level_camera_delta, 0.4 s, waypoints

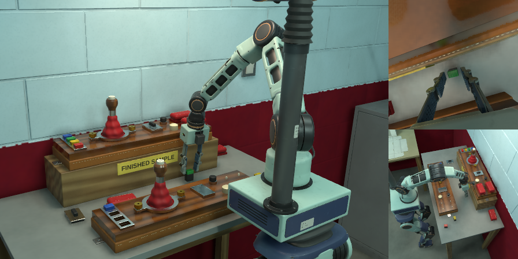R 2 692 1600, -9 98 15, 86 0 52, 46. Base. Camera 751, 1 32 95, 100 -3 0

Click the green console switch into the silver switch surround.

R500500500500500500476 B500500500
